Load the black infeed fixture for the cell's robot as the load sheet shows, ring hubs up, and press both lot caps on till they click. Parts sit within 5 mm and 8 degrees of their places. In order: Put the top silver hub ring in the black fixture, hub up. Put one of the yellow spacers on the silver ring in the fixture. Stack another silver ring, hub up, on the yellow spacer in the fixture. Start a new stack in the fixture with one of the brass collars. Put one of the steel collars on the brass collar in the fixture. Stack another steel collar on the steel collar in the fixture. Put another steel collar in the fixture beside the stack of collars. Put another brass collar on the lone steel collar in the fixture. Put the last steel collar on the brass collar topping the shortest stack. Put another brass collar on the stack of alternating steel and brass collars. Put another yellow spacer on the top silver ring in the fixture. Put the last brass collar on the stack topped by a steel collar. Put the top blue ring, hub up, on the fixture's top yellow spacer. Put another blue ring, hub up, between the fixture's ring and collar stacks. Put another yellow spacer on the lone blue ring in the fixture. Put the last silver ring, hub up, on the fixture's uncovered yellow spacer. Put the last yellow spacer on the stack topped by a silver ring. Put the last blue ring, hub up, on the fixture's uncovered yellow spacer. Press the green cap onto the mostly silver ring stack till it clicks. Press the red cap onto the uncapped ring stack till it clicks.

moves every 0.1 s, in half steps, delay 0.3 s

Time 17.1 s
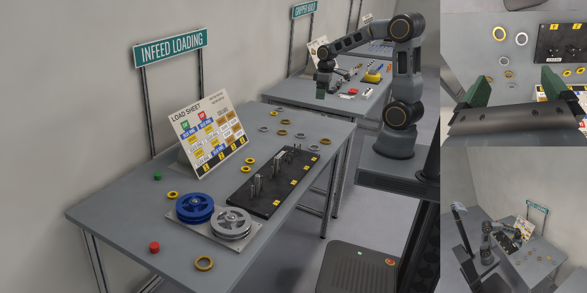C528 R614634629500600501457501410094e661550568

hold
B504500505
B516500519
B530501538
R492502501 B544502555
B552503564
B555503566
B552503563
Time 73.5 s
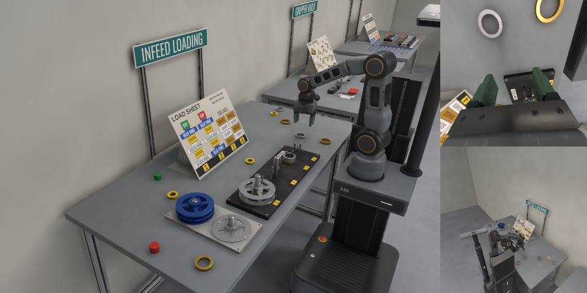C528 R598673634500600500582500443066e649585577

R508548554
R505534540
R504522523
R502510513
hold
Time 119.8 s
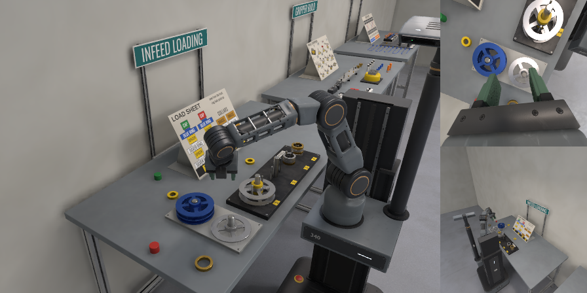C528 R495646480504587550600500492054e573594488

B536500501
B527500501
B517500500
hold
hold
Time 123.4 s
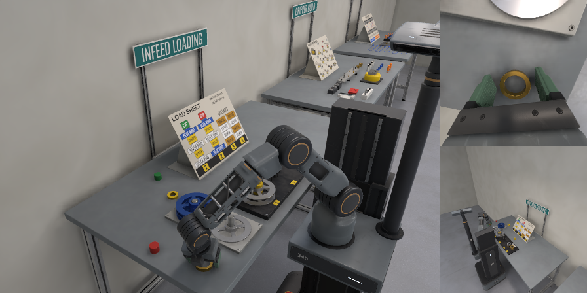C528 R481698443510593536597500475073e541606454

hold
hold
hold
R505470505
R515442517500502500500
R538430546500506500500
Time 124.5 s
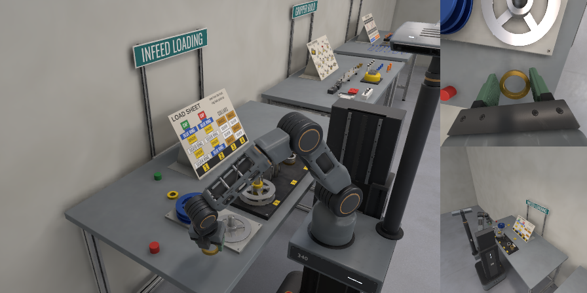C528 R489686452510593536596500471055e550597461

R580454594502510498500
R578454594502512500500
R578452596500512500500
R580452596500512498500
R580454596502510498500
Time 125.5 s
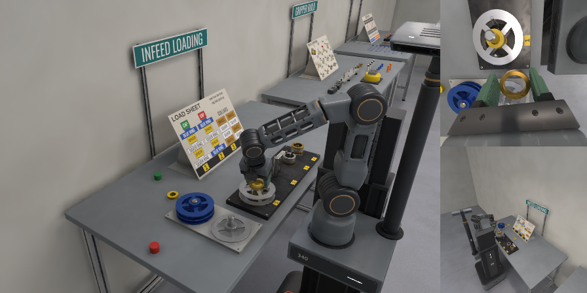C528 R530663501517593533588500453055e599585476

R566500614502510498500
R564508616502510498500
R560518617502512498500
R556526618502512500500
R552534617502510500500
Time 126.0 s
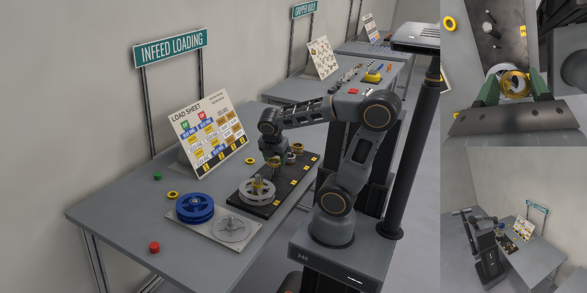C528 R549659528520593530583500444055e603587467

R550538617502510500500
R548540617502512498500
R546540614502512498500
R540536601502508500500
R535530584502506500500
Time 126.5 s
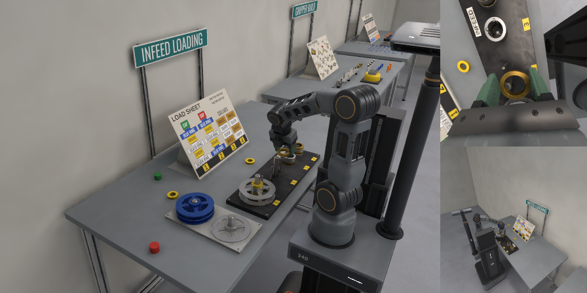C528 R563667558523593528577500436055e589585478

R526520560502506500500
R515514539
R507506520
R502502509500500498500
hold
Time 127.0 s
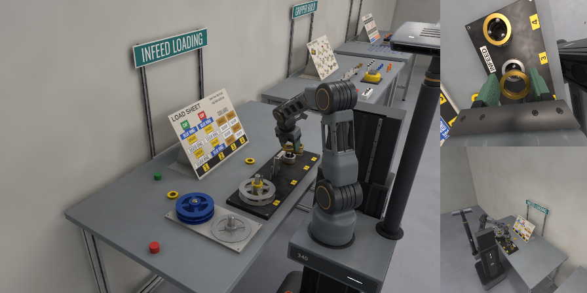C528 R572675581526593526571500430055e583588498

hold
hold
hold
R502510498
R504520499
R504524499
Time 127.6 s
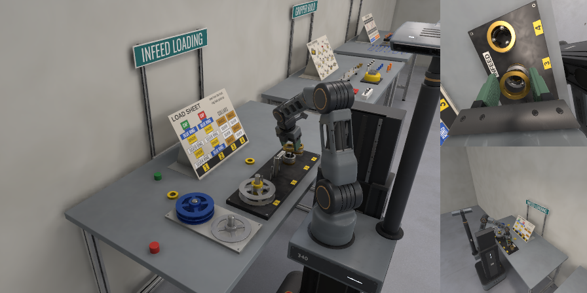C528 R573676584527593527571500430055e582589501

R502524498
R500526500
R500528500
R500518500
hold
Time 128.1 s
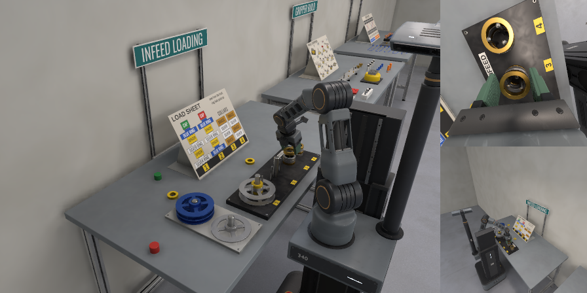C528 R574681584526593527571500430055e582590503

hold
R500500500500500500511
hold
hold
hold
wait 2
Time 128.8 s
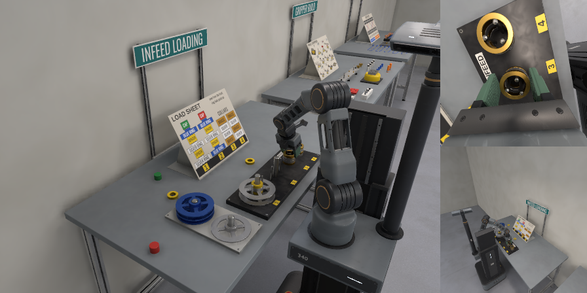C528 R574684584526593527571500430055e581590505

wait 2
R494470497
R483442493498500502495
R447444476497498504500
R410466461495496505500
R385480450493496507500
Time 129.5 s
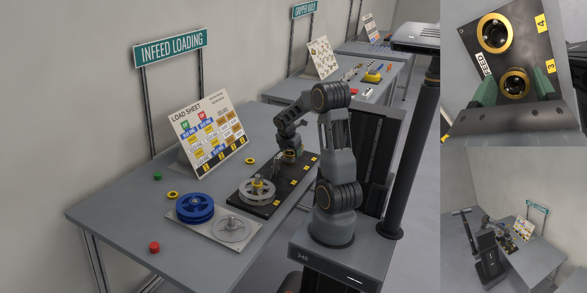C528 R574682584527593527571500430066e581590503

R382486446490496508500
R383492440490496508500
R386496436490496508500
R389498429492494509500
R394500424492494509500
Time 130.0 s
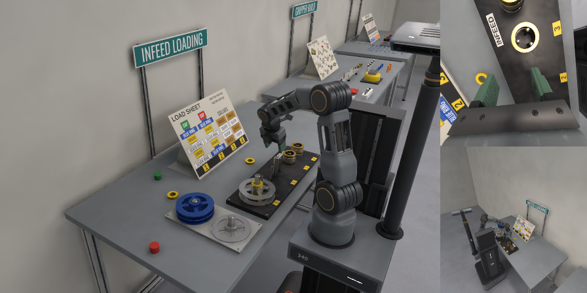C528 R552673574521595523573500432061e578588497

R397504418490496508500
R400506414491496506500
R405508411491496506500
R408508406490496508500
R410510404490496508500
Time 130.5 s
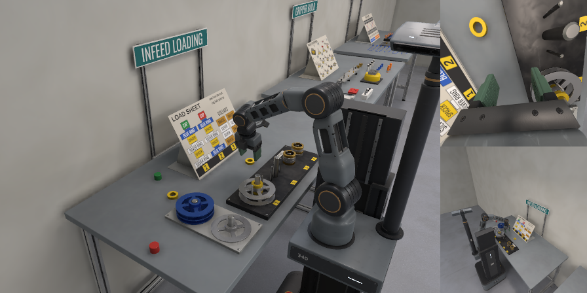C528 R523672555514598517576500435061e572589494

R408512402490494508500
R410512404491494506500
R412512404491496506500
R412510404490496508500
R413510407490496508500
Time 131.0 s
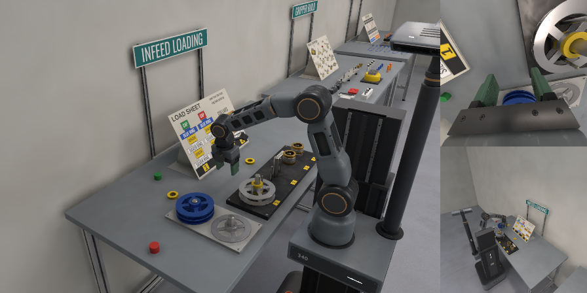C528 R499674531508599510579500438061e563591491

R424510417493496507500
R435510431493498505500
R455506449495498505500
R471504468
R484502485
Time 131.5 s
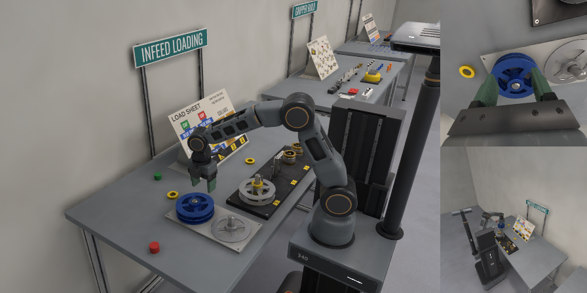C528 R478677507502600503581500442061e552595486

R495502495498500500500
hold
hold
hold
R502518500
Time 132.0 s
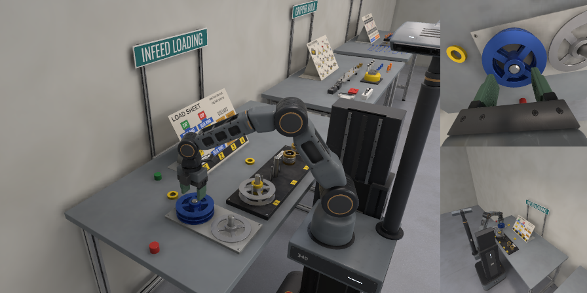C528 R470677499500600500582500443061e547598485

R504538499
R504548499
R502542500
R500524500
hold
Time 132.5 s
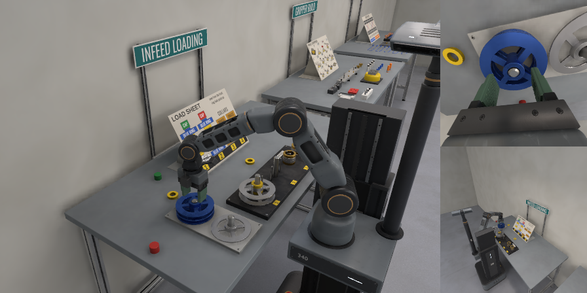C528 R471681499500600500582500443061e547598485

hold
R500500500500500500469
hold
hold
hold
hold
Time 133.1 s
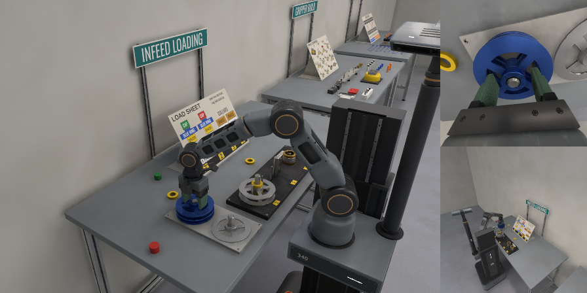C528 R471687499500600500582500443061e545600485

hold
hold
hold
hold
hold
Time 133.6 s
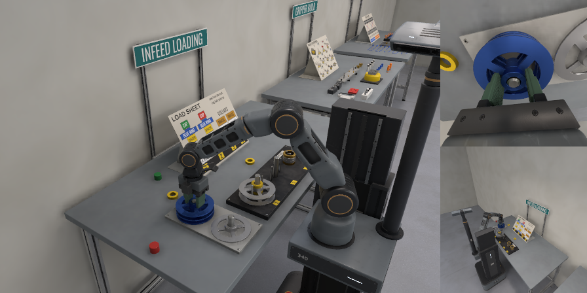C528 R471687499500600500582500443042e545600485

R500470500
R506440501
R533420510
R565422522
R592440531
R608458534
R617472536500500500500
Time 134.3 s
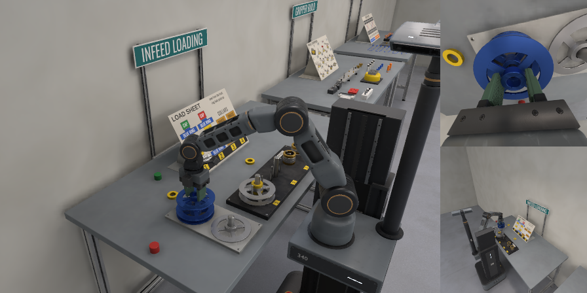C528 R474678500500600500582500443042e550596485

R617478538
R615482538
R611486537
R600490533
R583494525
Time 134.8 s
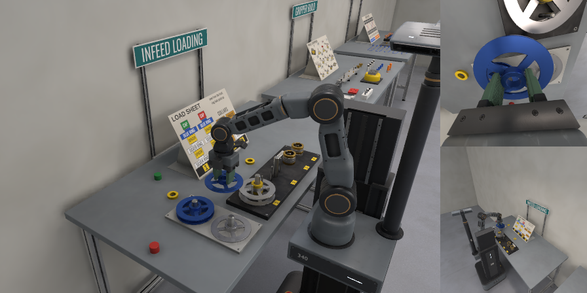C528 R501668509499600500582500443042e574587482

R560496519
R538496513
R519496508
hold
hold
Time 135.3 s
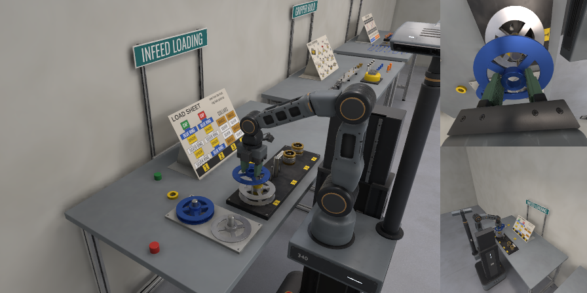C528 R524666516500600500582500442042e591585476

hold
hold
R510500512
R520504524
R520512522
R512520512
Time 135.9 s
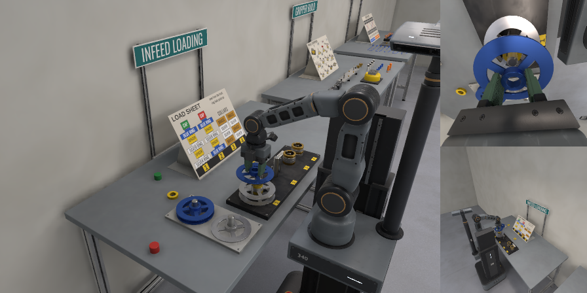C528 R527666517500600500582500443042e592585475

R503530505
R500536502
R500540498
R502540498
R502524500
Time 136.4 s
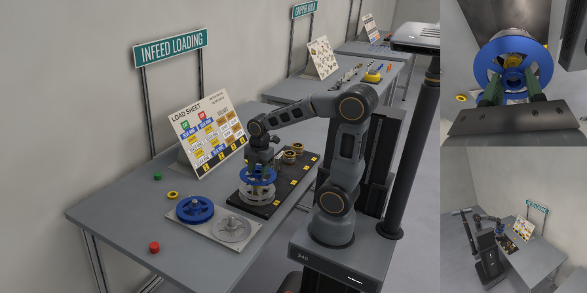C528 R530672521500600500582500443042e591585476

R500506500
hold
hold
R500500500500500500512
hold
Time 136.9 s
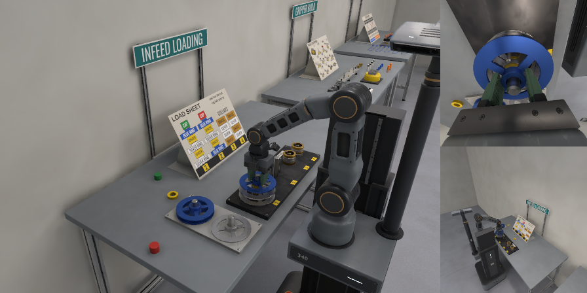C528 R530679521500600500582500443042e587585479

hold
hold
hold
hold
hold
hold
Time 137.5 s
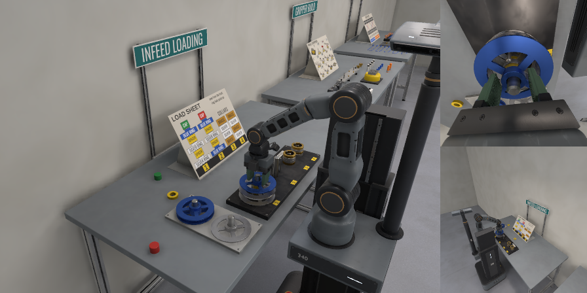C528 R530679521500600500582500443054e587585479

R498468500
R489438496500500500507
R456438484
R418462471
R391496462
R384522456
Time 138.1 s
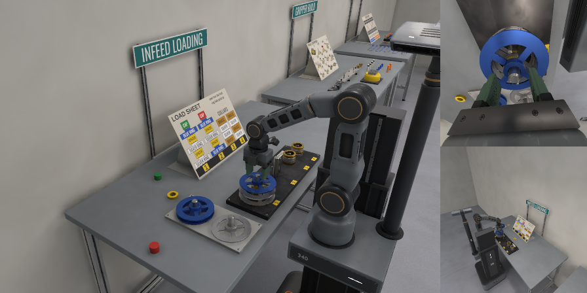C528 R528671520500600500582500443054e590585477

R382536454
R382538456
R384538456
R386536457
R399532463
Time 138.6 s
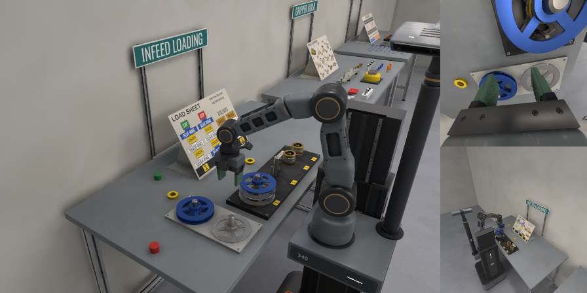C528 R500673510501600500582500443061e574587483

R416528468
R439522479
R460514486
R481506492
hold
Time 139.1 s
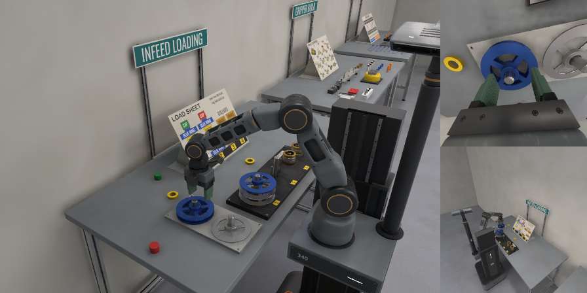C528 R475680501501600500582500443061e551596485

R498500500
hold
hold
hold
R502520500
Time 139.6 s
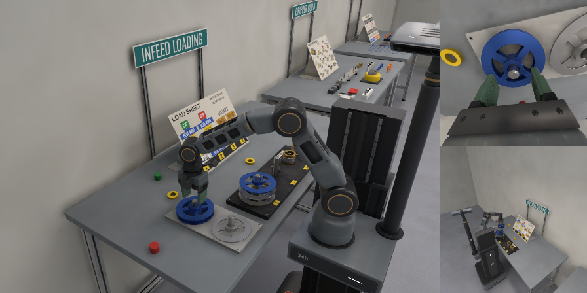C528 R471681499500600500582500443061e547598485

R500538502
R500548502
R500542500
R502526500
R500508500
hold
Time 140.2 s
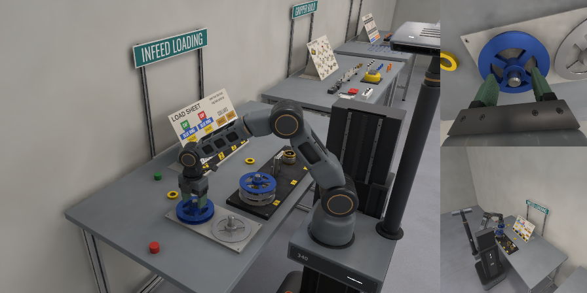C528 R471688500500600500582500443061e544600485

R500498500500500500469
hold
hold
hold
hold
hold
